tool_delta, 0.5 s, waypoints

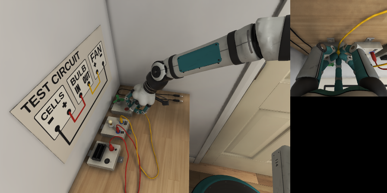R -57 539 452, -47 88 9, -81 -39 -43, 14, tips 0 -18 145, 15 -5 144, 5 7 140, -10 14 144, -9 -3 140. Camera 1452, -1 72 69, 100 1 0

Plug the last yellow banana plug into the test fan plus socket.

R502496508500500502502t501502499i497496499m503504503r499501501l495498503
